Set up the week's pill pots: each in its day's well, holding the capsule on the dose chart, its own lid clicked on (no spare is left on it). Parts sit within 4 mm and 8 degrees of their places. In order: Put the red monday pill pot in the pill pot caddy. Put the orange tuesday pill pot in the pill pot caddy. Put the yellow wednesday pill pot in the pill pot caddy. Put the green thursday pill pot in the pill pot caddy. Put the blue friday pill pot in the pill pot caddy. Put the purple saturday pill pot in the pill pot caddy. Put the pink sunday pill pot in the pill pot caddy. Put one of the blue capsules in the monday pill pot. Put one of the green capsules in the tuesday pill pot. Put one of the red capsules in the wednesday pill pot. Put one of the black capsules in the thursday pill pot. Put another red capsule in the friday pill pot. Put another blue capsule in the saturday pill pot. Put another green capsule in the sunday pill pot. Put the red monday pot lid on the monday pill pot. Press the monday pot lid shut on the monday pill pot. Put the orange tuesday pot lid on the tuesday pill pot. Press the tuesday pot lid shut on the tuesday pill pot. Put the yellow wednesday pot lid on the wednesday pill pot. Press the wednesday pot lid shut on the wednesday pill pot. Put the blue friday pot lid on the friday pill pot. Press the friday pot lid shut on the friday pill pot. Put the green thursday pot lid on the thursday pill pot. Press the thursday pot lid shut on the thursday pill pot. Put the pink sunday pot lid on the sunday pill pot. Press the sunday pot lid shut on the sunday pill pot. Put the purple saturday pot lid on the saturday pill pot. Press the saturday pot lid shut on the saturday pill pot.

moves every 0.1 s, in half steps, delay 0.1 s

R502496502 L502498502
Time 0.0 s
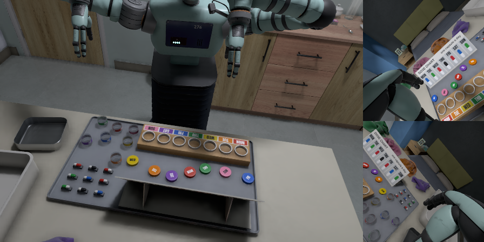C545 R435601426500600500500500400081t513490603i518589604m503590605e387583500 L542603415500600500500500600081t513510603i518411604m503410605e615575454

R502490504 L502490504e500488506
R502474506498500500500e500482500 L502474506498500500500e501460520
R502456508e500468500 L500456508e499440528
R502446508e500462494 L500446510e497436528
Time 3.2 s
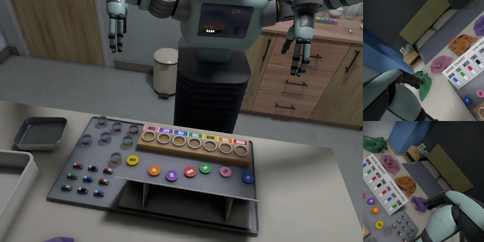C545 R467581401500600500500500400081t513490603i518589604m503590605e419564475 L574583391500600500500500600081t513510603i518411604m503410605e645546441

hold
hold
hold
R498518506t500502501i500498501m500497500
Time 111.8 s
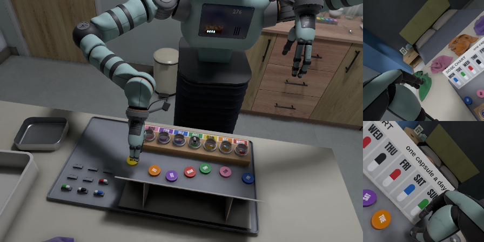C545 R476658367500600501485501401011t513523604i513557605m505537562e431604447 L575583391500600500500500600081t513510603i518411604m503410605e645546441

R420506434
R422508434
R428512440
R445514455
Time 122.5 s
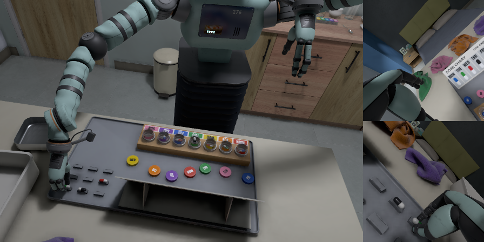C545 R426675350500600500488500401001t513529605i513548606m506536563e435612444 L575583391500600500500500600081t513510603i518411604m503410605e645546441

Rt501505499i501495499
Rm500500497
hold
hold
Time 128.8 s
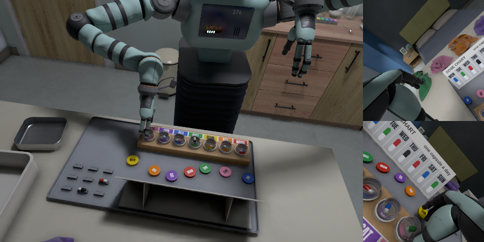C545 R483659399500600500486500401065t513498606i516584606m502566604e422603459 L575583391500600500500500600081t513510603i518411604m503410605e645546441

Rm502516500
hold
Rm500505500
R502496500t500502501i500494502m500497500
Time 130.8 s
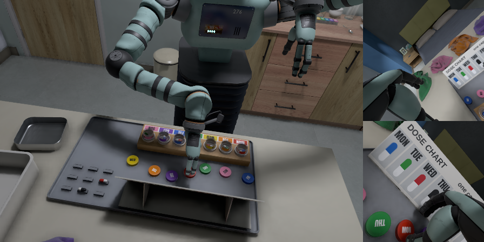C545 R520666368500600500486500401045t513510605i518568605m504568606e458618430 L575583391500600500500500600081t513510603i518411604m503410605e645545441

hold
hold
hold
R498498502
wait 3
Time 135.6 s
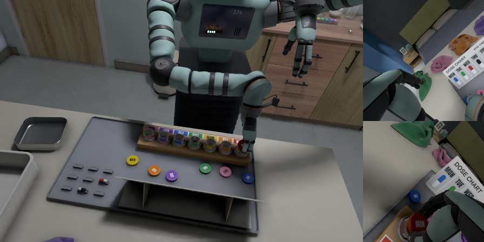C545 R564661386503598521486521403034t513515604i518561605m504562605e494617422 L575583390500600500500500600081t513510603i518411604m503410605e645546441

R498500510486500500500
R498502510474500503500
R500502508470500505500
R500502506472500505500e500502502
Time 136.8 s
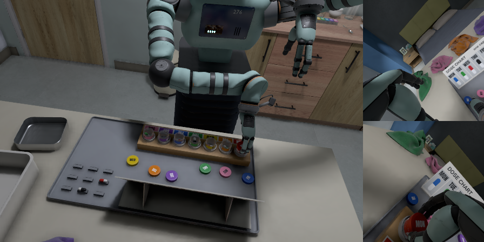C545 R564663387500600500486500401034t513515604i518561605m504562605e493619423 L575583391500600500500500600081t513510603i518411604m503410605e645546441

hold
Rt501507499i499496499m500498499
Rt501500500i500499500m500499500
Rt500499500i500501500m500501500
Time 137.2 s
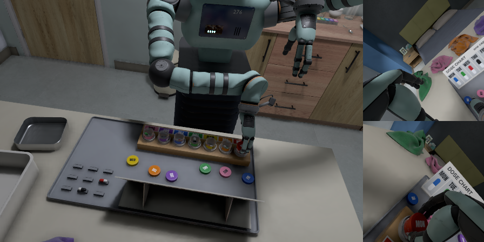C545 R564663387500600500486500401034t513515604i518561605m504562605e493619423 L575583391500600500500500600081t513510603i518411604m503410605e645546441

R498498502t500499500i500502500m500502500
Rt500498500i500502500m500503500
Ri500502500
hold
Rt500501500i500502500m500501500
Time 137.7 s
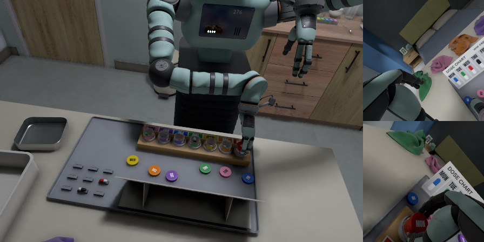C545 R564663387500600500486500401040t513512604i518564605m504565605e493619423 L575583391500600500500500600081t513510603i518411604m503410605e645546441

R498490502t500501500
R498480504
R498478504t500506500i499494500m500494500
R498482504t500511500i499488500m500488500
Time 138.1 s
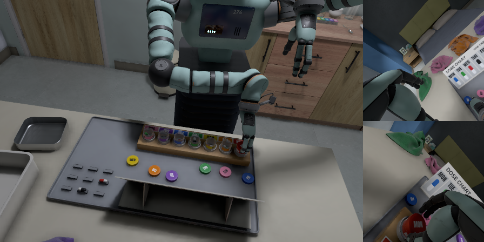C545 R564660388500600500486500401040t513513604i518565605m504566605e493618423 L575583391500600500500500600081t513510603i518411604m503410605e645546441

Rt500503500i500499500m500499500
Rt500508499i500496499m500498499
R498498502t500502500i500496500m500496500
R498500502t500503500i500496500m500495500
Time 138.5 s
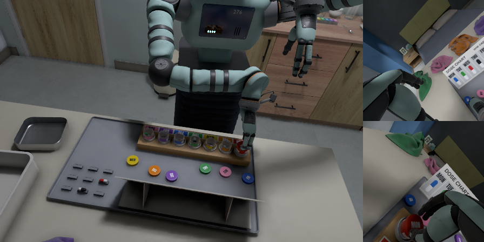C545 R564659388500600500486500401025t513521604i518558605m504560605e493618423 L575583391500600500500500600081t513510603i518411604m503410605e645546441

R498502502t500503500i500497500m500495500
R498506502t500504499m500499499
R498510502t500501500m500499500
R498512504t500501500m500499500
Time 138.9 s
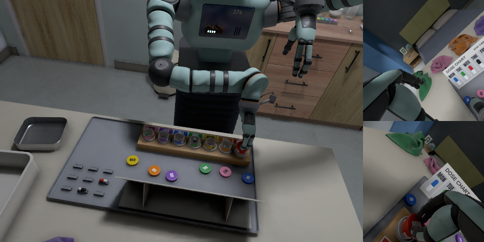C545 R564660388500600500486500401018t513524604i518555605m504554605e493618423 L575583391500600500500500600081t513510603i518411604m503410605e645546441

R498516502t500505499i500496499m500498500
R498520502t500510497i500493498m500496499
R498520502t501511497
hold
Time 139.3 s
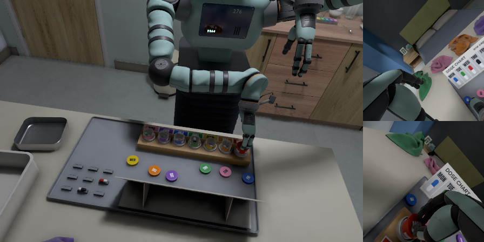C545 R564661388500600500486500401010t513528603i518550604m504551603e493619423 L575583391500600500500500600081t513510603i518411604m503410605e645546441

R496518502t500505499i500498500
hold
hold
hold
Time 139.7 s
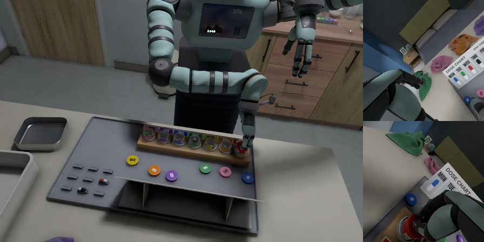C545 R564661388500600499486500401000t514535601i517546602m504548602e493619423 L575583391500600500500500600081t513510603i518411604m503410605e645546441

R498518504t499497501i500502501m500503502
R498522504t499495502i500503502
Rt499494502i500504502m500504502
Rt499493503i500505503m500505503
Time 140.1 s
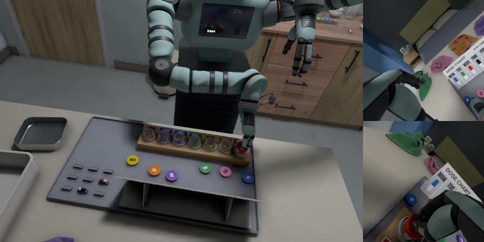C545 R564661388501600499486499401000t514535601i517546602m504548602e493619423 L575583391500600500500500600081t513510603i518411604m503410605e645546441

Rt499492503i500506503
hold
R496520504t499491503
R496506504t499490503i500508502m500506502
R494488502t499488503i500510502m500508502
R480474499t499488503i500510502m500508502
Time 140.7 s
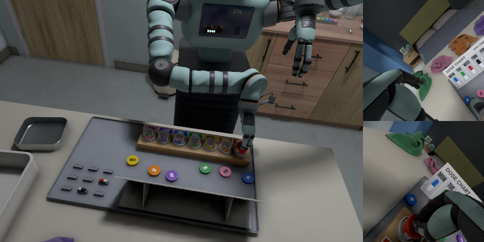C545 R564661388501600500486500401003t514533602i517547603m504550603e493619423 L575583391500600500500500600081t513510603i518411604m503410605e645546440

R462468495t499494501i500505501m500504501
R436478488t500492501i500507501m500507501
R411492480t500488500i500512500m500511500
R401502477t500489500m500511500
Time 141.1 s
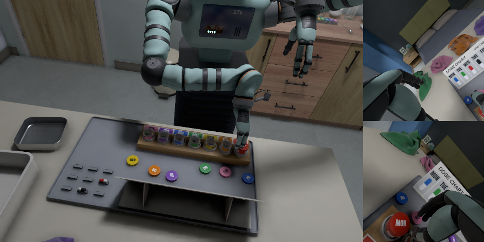C545 R555656386500600500486500401024t513521605i517558605m504558605e485617422 L575583391500600500500500600081t513510603i518411604m503410605e645546441

R401508475e414494516
R401510475e419492520
R401510477e421494526
R403510477e427494530
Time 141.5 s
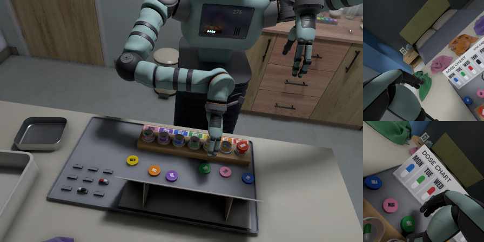C545 R533658380500600500486500401045t513511605i517568605m504569605e465616426 L575583391500600500500500600081t513510603i518411604m503410605e645546441

R403510477e433492532
R401512477e437490534
R403512477e441490536
R405512477e449490533
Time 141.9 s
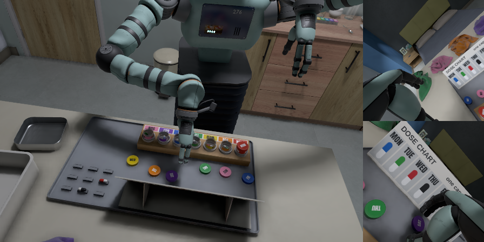C545 R511661374500600500486500401045t513511605i517568605m504569605e449614434 L575583391500600500500500600081t513510603i518411604m503410605e645546441

R411516478e457490531
R434516484
R460514491
R482508498
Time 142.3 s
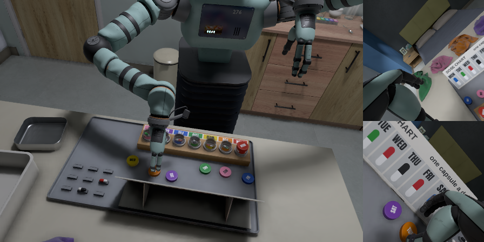C545 R493665369500600500486500401045t513511605i517568605m504569605e439612441 L575583391500600500500500600081t513510603i518411604m503410605e645546441

R496500500
hold
hold
hold
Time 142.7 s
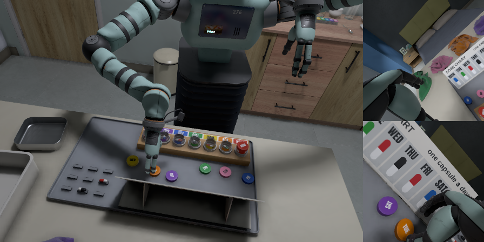C545 R490666368500600500486500401045t513511605i517568605m504569605e438612442 L575583391500600500500500600081t513510603i518411604m503410605e645546441

hold
R502496502
R504496502
hold
hold
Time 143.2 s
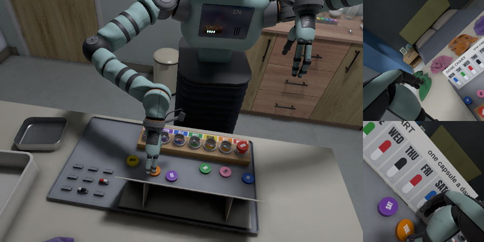C545 R491666368500600500486500401045t513511605i517568605m504569605e438612441 L575583391500600500500500600081t513510603i518411604m503410605e645546441

hold
R502518504
R502538506
R500540506
R500532504t500504500i500497500m500497500
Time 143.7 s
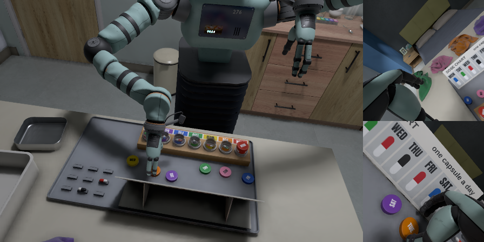C545 R491671369500600500486500401045t513511605i517568605m504569605e439615442 L575583391500600500500500600081t513510603i518411604m503410605e645546441

R500520504t500506500i500495500m500495500
R502512502i500495500m500495500
R502504502t500504500i500495500m500495500
Rt500499500i500501500m500495500
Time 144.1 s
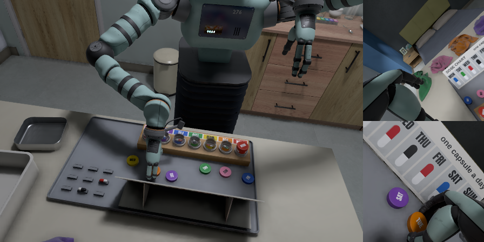C545 R491677369500600500486500401037t513515605i517564605m504565605e440618442 L575583391500600500500500600081t513510603i518411604m503410605e645546441

Rm500495500
Rt500502500i500499500m500499500
Rt500508499i500495500m500498499
Rt501513498i500492499m500497499
Rt501513498i500492499m500496499
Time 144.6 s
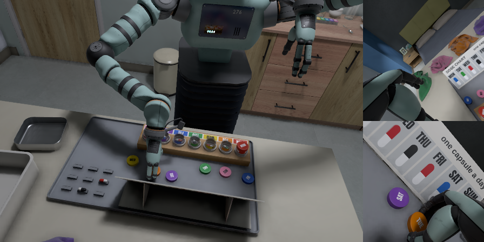C545 R491677369500600500486500401035t513516605i518563605m504563605e440618442 L575583391500600500500500600081t513510603i518411604m503410605e645546441

Rt501513498i500492499m500495499
R500496502
R502480502
R504458502
R514436508
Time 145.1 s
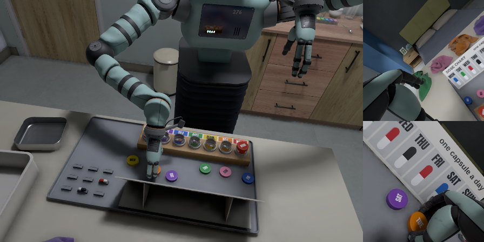C545 R491674369500600500486500401034t513516605i518563605m503563605e440617442 L575583390500600500500500600081t513510603i518411604m503410605e645546441

R528420513
R553426519e515472474
R573444526e531482465
R587464532
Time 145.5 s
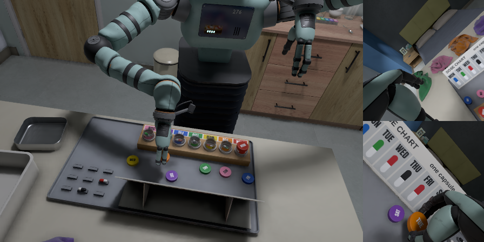C545 R500659372500600500486500401034t513516605i518563605m503563605e440611439 L575583391500600500500500600081t513510603i518411604m503410605e645546441

R593482535
R597492537
R597496535
R599496537
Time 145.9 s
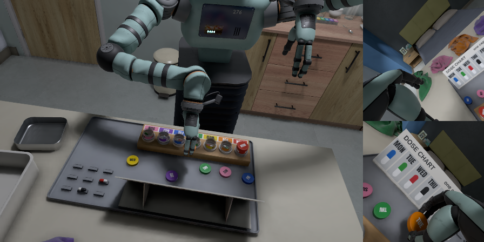C545 R521656379500600500486500401034t513516605i518563605m503563605e452613431 L575583390500600500500500600081t513510603i518411604m503410605e645546441

R599498537
R595500535
R589502534
R567508526
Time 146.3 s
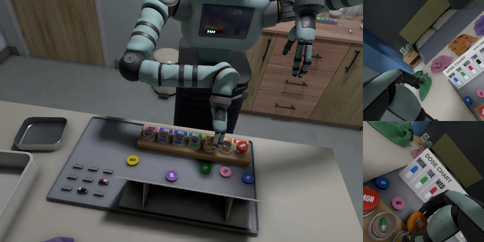C545 R542656387500600500486500401034t513516605i518563605m503563605e470616424 L575583391500600500500500600081t513510603i518411604m503410605e645546441

R542508517
R518506512
hold
hold
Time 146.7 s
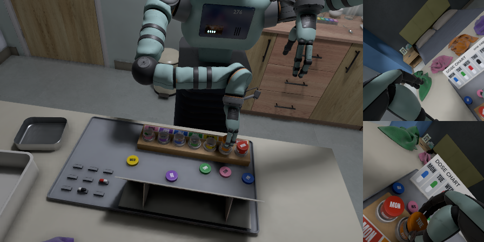C545 R551658390500600500486500401034t513516605i518563605m503563605e480618423 L575583391500600500500500600081t513510603i518411604m503410605e645546441

hold
hold
R500496502
R500498498506500500500
R496504494520500497500
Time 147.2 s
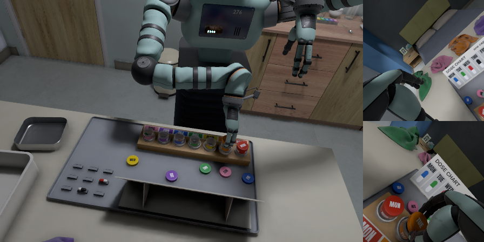C545 R551658390500600500486500401034t513516605i518563605m503563605e479618423 L575583391500600500500500600081t513510603i518411604m503410605e645546441

R496508492528500495500
R496508494530500495500
R498506498524500495500
R500502504
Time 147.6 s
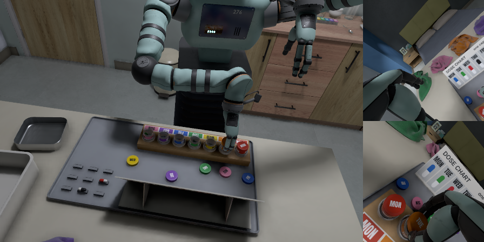C545 R550660389502598519486519403034t513516605i518563605m503563605e480617423 L575583391500600500500500600081t513510603i518411604m503410605e645546441

R500500510494500500500
R498502510480500505500
R500502510472500505500
R500502508468500505500
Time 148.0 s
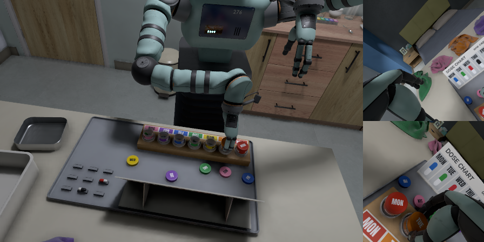C545 R550661390502599517486517402034t513516605i518563605m503563605e479618423 L575583391500600500500500600081t513510603i518411604m503410605e645546441

R500502504476500503500
R500500500490500500500
R498500498
hold
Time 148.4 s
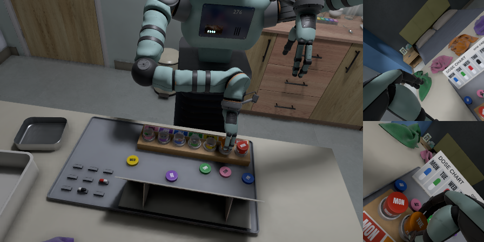C545 R550662390500600500486500401034t513516605i518563605m503563605e479620424 L575583391500600500500500600081t513510603i518411604m503410605e645546441

Ri499491498
hold
hold
hold
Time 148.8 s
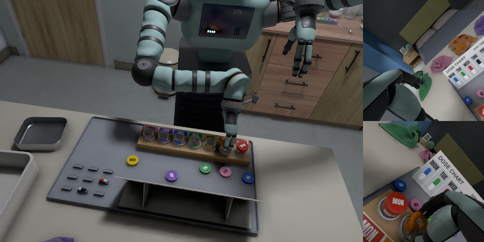C545 R550663390500600501486501401034t513516605i517563605m503562605e479620424 L575583391500600500500500600081t513510603i518411604m503410605e645546441

Rt501507499i500496500m500498500
Rt500501500i500499500m500499500
Rt500499500i500501500m500501500
Rt500499500i500501500m500502500
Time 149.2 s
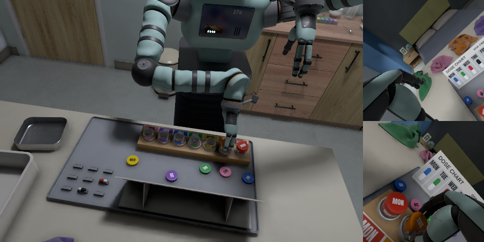C545 R550663389500600501486501401036t513515605i517564605m503563606e479620424 L575583391500600500500500600081t513510603i518411604m503410605e645546441

Rt500498500i500502500m500502500
Rt500498500i500502500m500502500
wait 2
R500492502
R500482502
R498476504t500506500i500495500m500494500
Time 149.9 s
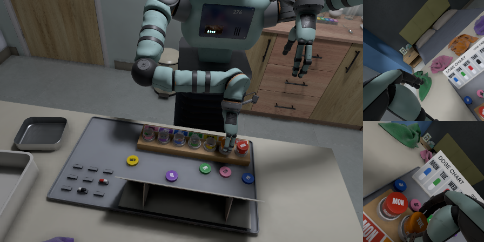C545 R550662389500600501486501401041t513512605i517566605m503566606e479620424 L575583391500600500500500600081t513510603i518411604m503410605e645546441

R500480504t500512500i500489500m500489500
Rt500504500i500495500m500496500
Rt500507499i500496499m500498499
R498498502t500504500i500496500m500496500
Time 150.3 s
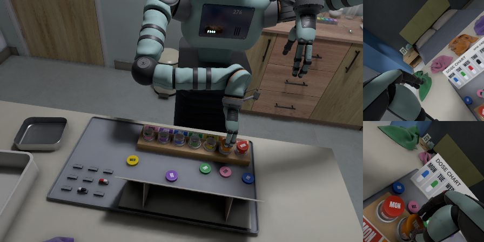C545 R551659390500600500486500401025t513520605i517558605m503558606e479618423 L575583391500600500500500600081t513510603i518411604m503410605e645546441

R498500502t500503500i500498500m500498500
R498502502t501506498i500496499m500497499
R500506502t500502500i500498500m500498500
R500512502t500503499i500498500m500498500
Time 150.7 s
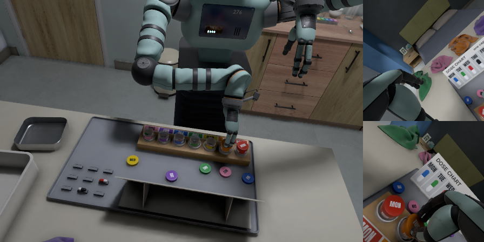C545 R550660390500600501486501401019t513524604i517555605m503556605e479619423 L575583391500600500500500600081t513510603i518411604m503410605e645546441

R498516504t500506498i500496499m500497499
R498522504500500500500t501510497i500494498m500496499
R498524502e500506502
R498524502
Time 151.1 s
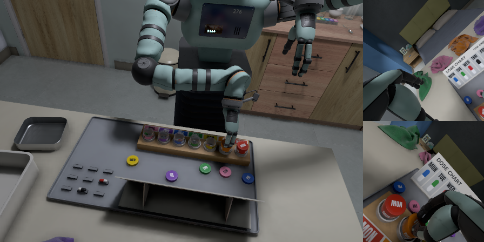C545 R551661390500600499486499401010t513529603i517552604m503552604e479619424 L575583391500600500500500600081t513510603i518411604m503410605e645546441

R498524502
R498514502t499500501i500501501m500502502
R498494504t499493503i500506503m500505503
R498482502t498487504i500510503m500508503
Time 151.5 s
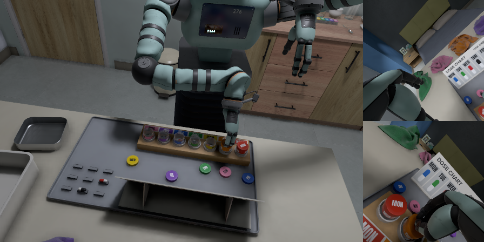C545 R551661390500600499486499401000t514536600i517546602m503548602e479619424 L575583391500600500500500600081t513510603i518411604m503410605e645546440

R498484502t499486503i500510502m500508502
hold
R498494506
hold
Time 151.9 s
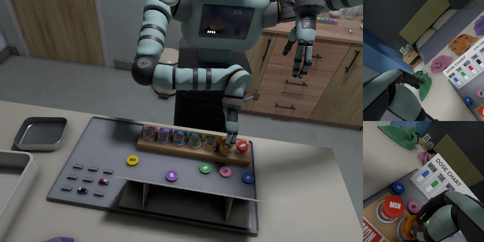C545 R551659390500600500486500401022t513523604i517557605m503557605e479618423 L575583390500600500500500600081t513510603i518411604m503410605e645546441

R494492500
R482480498
R458476495t500495500i500505500m500505500
R426482490t500489500i500510500m500510500
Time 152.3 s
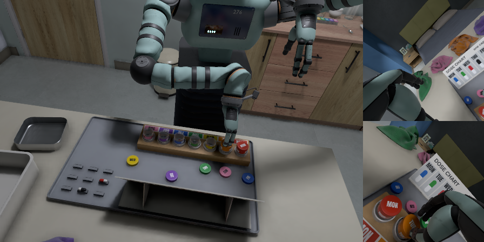C545 R549657389500600500486500401024t513521604i517558605m503558605e478617423 L575583391500600500500500600081t513510603i518411604m503410605e645546441

R402492489i500510500m500510500
R392500487m500506500
R390506485
R392506485
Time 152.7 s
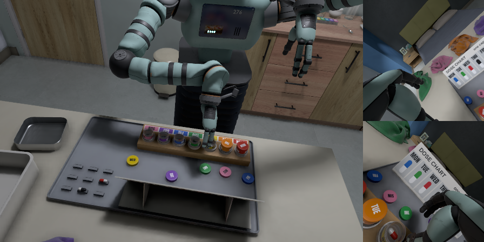C545 R529656387500600500486500401044t513511605i517568605m503568605e459615428 L575583391500600500500500600081t513510603i518411604m503410605e645546441

R392508485
R392508485
R392508485e431474552
R392508485
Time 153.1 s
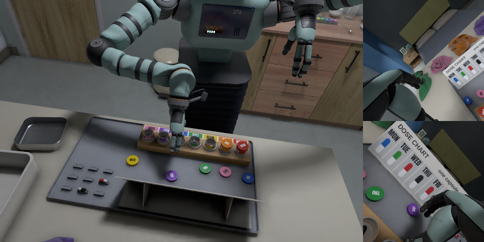C545 R504658383500600500486500401046t513510604i517569605m503568605e440612439 L575583391500600500500500600081t513510603i518411604m503410605e645546441

R394512487
R398518487
R412522488
R442526494
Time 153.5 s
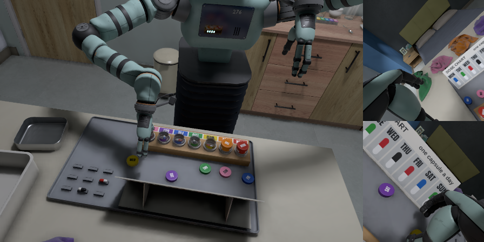C545 R480662379500600500486500401046t513510604i517569605m503568605e428606451 L575583391500600500500500600081t513510603i518411604m503410605e645546441

R470522497
R490508500
hold
R502496502
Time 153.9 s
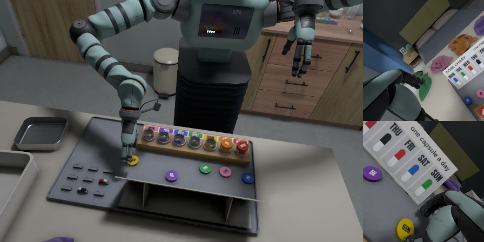C545 R471666378500600500486500401046t513510604i517569605m503568605e425606455 L575583391500600500500500600081t513510603i518411604m503410605e645546441

hold
R502506502
R504526504
R504538504
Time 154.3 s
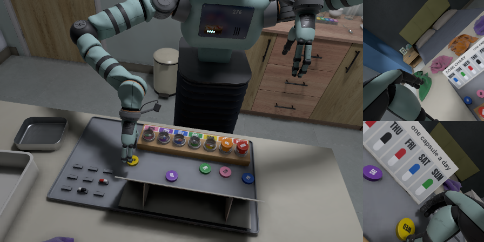C545 R472668378500600500486500401046t513510604i517569605m503568605e425607455 L575583391500600500500500600081t513510603i518411604m503410605e645546441

R502536504
R502528504t500506500i500495500m500495500
R502518502
R500508502i500495500m500495500
